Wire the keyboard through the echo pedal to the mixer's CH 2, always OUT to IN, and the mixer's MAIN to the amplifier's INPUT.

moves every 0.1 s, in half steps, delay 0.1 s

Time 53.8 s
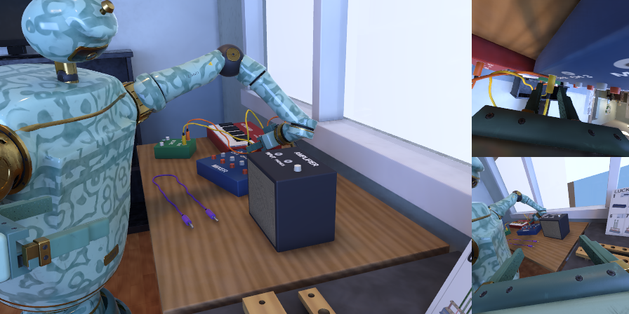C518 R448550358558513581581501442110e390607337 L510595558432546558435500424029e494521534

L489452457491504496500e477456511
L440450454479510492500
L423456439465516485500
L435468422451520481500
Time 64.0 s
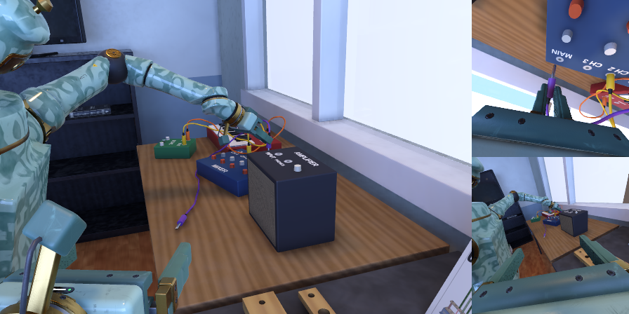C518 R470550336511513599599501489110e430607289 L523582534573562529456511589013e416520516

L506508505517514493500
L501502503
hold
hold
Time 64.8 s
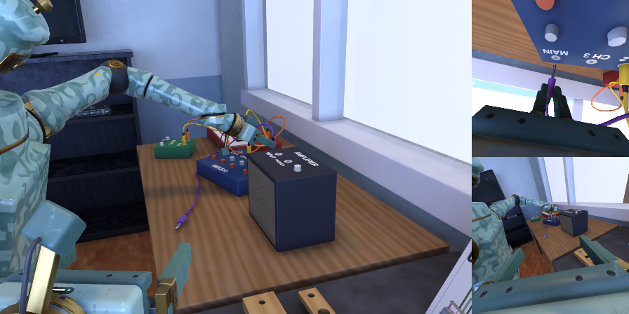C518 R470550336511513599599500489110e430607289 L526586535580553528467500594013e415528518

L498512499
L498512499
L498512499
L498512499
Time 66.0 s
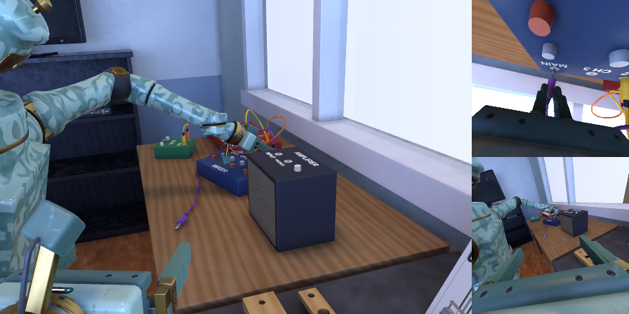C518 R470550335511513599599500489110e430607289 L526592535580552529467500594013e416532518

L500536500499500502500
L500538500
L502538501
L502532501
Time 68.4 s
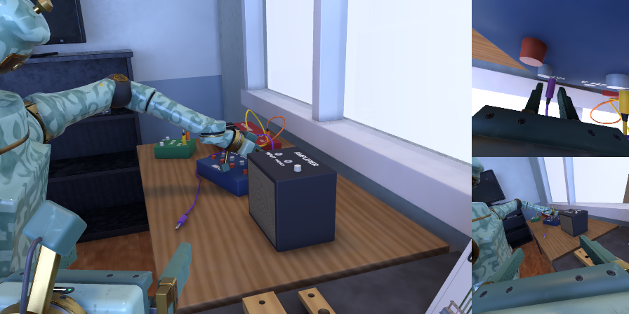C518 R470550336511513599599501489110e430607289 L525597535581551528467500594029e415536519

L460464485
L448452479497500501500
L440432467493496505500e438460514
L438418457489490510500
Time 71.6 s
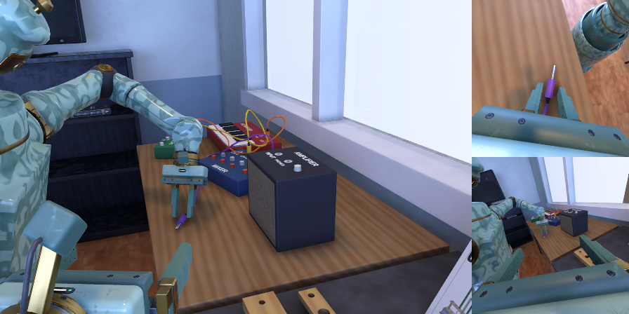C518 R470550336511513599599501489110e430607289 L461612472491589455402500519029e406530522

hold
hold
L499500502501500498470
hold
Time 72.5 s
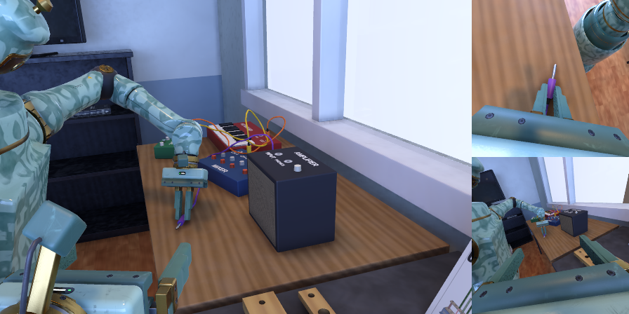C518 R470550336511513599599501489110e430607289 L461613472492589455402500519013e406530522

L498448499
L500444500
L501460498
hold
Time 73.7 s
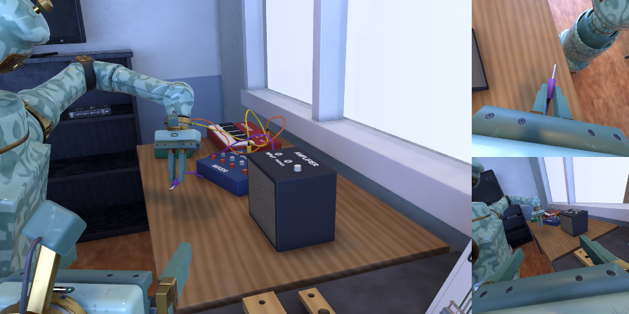C518 R470550336510513599599500489110e430607289 L458587479495591459403505522013e392523524

L488392552511514487500
L493390552511514485500
L497388552512516484500
L502388552515518483500
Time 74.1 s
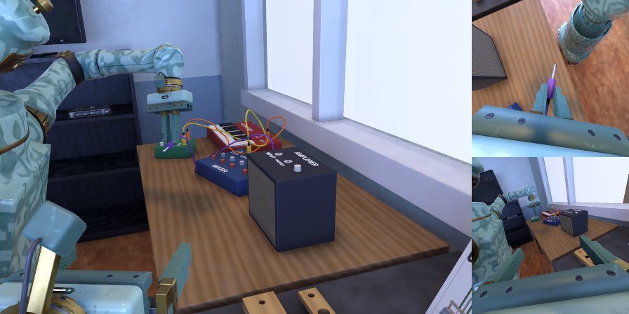C518 R470550336510513599599501489110e430607289 L455564490501594465406513531013e383519523

L511390552517520479500e497458483
L522390551519524474500e502456481
L540394546525530466500e506454478
L554404539530534461500e513456477
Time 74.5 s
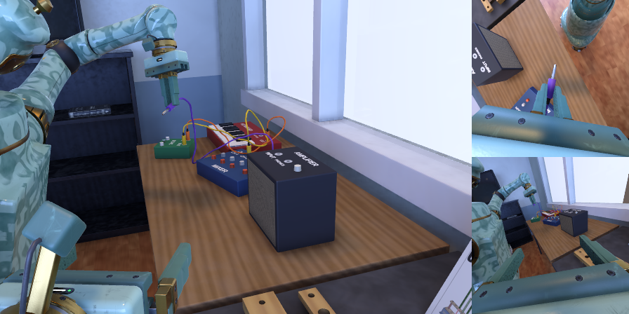C518 R470550336511513599599501489110e430607289 L457541500512596474415523546013e382511520

L571428523531538457500
L584454509532538456500
L595482492531538453500
L600502477532540451500
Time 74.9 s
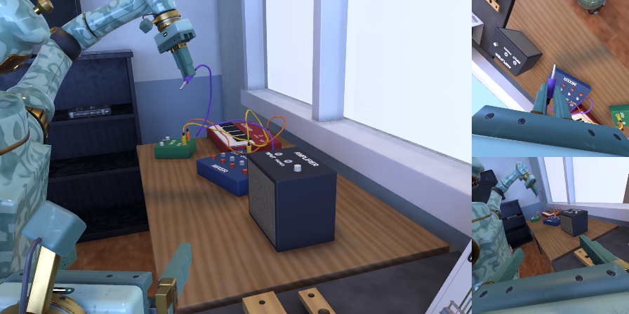C518 R470550335511513599599500489110e430607289 L471526505535593488438532572013e385504516

L602522462532540451500
L602536454530538452500
L597548445528538456500e533534514
L593556440526536459500e539534512
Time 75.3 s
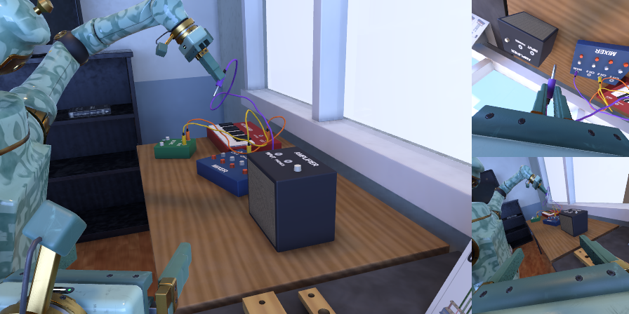C518 R470550336511513599599500489110e430607289 L492530499561579495471528592013e391507517

L587560435523534460500e544528506
L581564432523532462500e548526501
L577566432522530464500e557528496
L572566433520528467500e563530493
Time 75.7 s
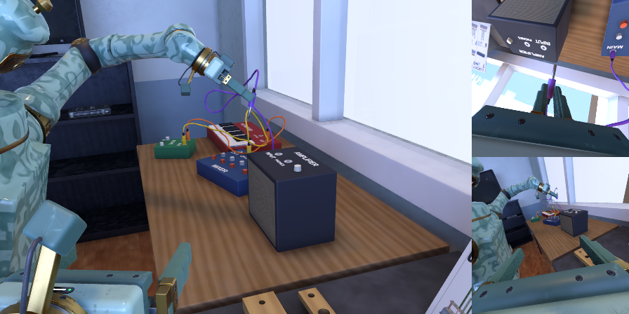C518 R470550336511513599599501489110e430607289 L511542486578561491500515599013e400513518

L554554444517522475500e554530493
L534540456511516481500
L516520476505510489500
hold
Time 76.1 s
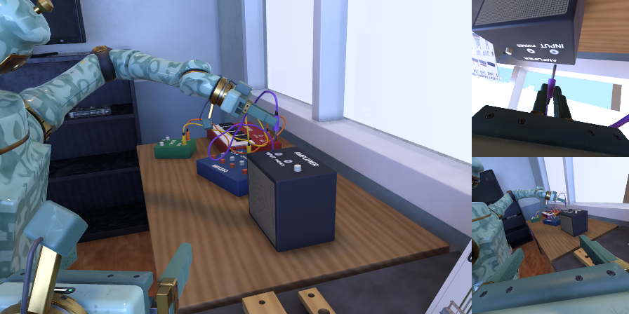C518 R470550336511513599599501489110e430607289 L523553475586548485517501599013e411518517

L499500497
hold
hold
hold
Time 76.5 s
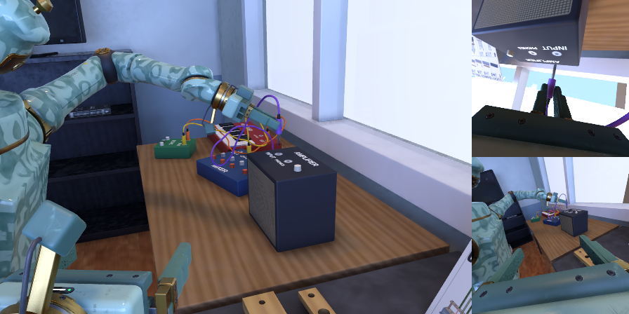C518 R470550336511513599599500489110e430607289 L523554474587546483519500598013e412519517

hold
hold
hold
hold
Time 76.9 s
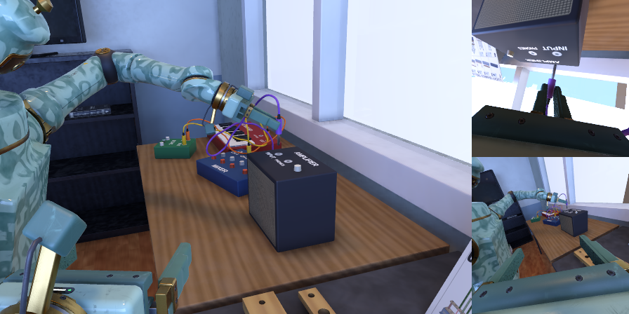C518 R470550336511513599599501489110e430607289 L523554473587546483519500598013e412519517

L498510499
L495520497499500497500
L496522498
L498516499
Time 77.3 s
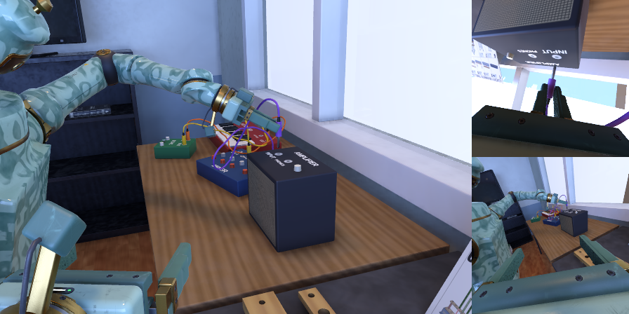C518 R470550335511513599599501489110e430607289 L523557473587546483519501598013e412521517

L500512500
L498510499
L498512499
L498512499
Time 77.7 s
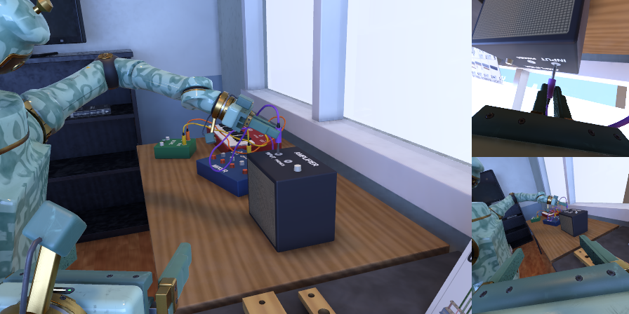C518 R470550335511513599599501489110e430607289 L523560473587545483519501598013e412523518

hold
hold
hold
L498508499
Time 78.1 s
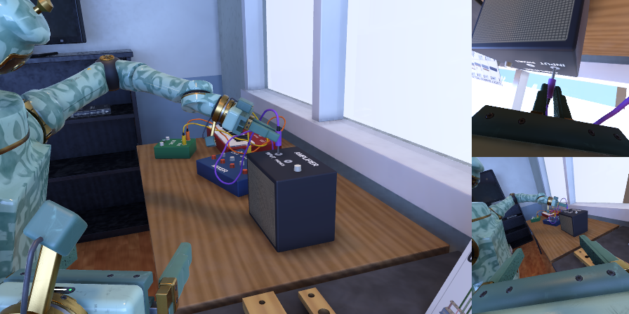C518 R470550336511513599599501489110e430607289 L523562473587545483519501598013e412524518

L498518499
L498524499
L498528499
L498528499
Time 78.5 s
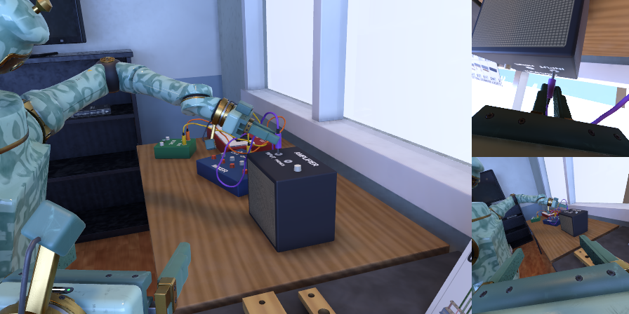C518 R470550335511513599599500489110e430607289 L523563473588545483519500598013e413526519

L500534500
L500534500
hold
hold
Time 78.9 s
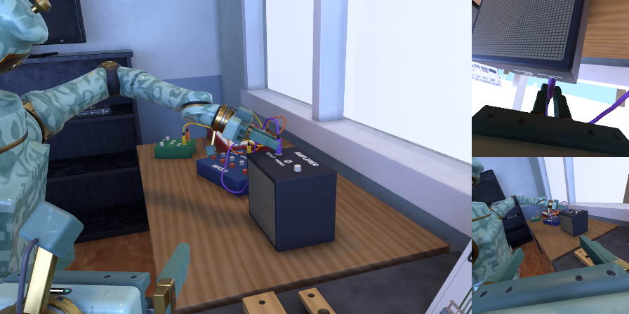C518 R470550335511513599599501489110e430607289 L523567473588544483519500598013e413528519

hold
L498504499
L498498499499500502500
L498496499
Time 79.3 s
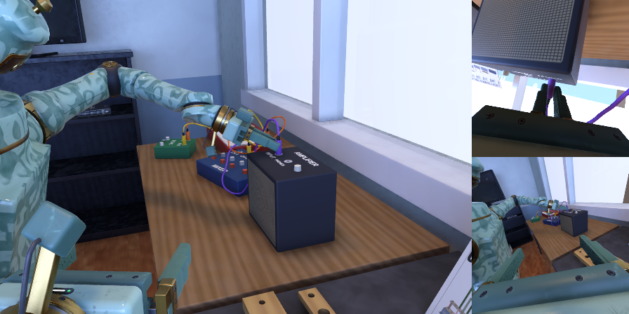C518 R470550335511513599599501489110e430607289 L523567473588544483519501598013e413528519

hold
hold
L496498498
L496498498500500500517
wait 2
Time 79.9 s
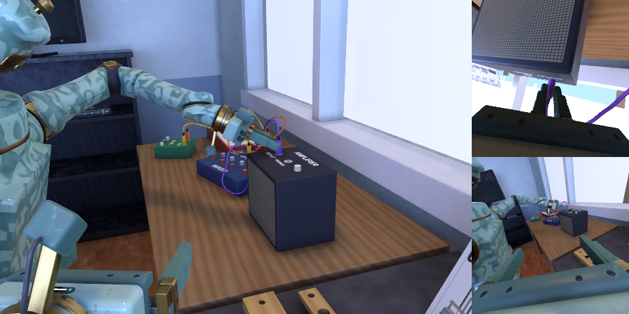C518 R470550336511513599599500489110e430607289 L523567473588544483519501598013e413528519

hold
hold
hold
L497500501
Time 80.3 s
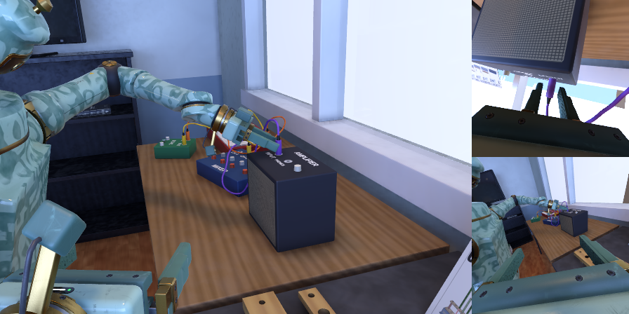C518 R470550335511513599599500489110e430607289 L523567473588544483519501598030e413528519

L488492503
L473482505
L456468508
L443458508e444492515
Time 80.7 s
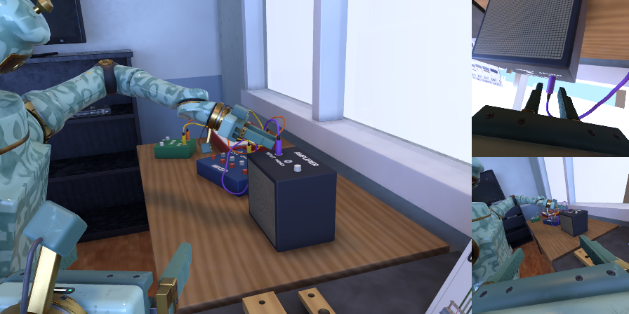C518 R470550335510513599599501489110e430607289 L519565474588544483519501598030e410527520

L438448499
L441442489
L444440482
L446444483
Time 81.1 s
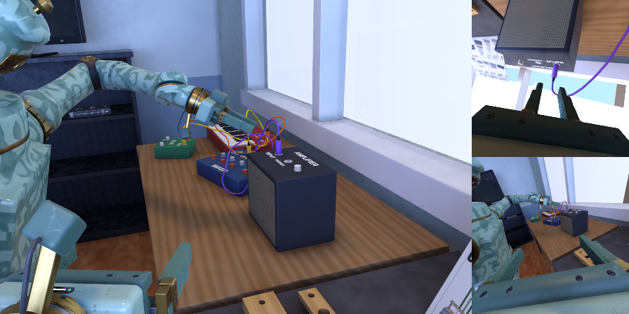C518 R470550336510513599599500489110e430607289 L508556474588544483519501598030e399524523

L465464490
L487486496
hold
hold
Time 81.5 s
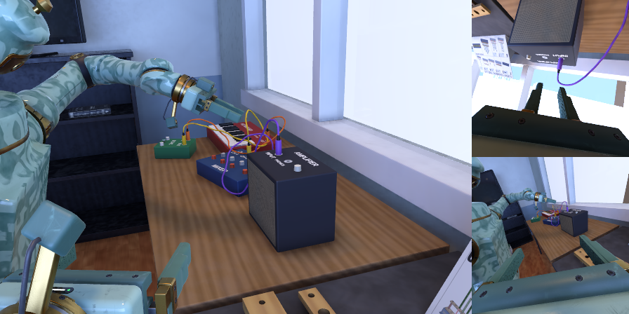C518 R470550335510513599599500489110e430607289 L501548472588545483519501598030e393522523

hold
hold
hold
hold
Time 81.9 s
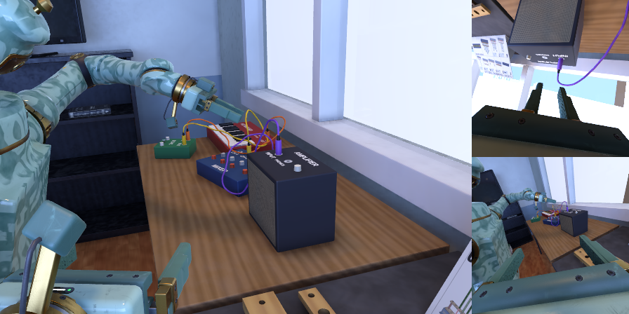C518 R470550336511513599599500489110e430607289 L501548472588545483519501598030e393522523

hold
hold
hold
hold
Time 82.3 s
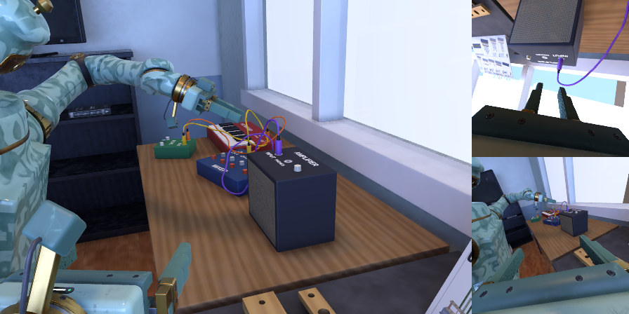C518 R470550336511513599599500489110e430607289 L501548472588545483519501598030e393522523

done
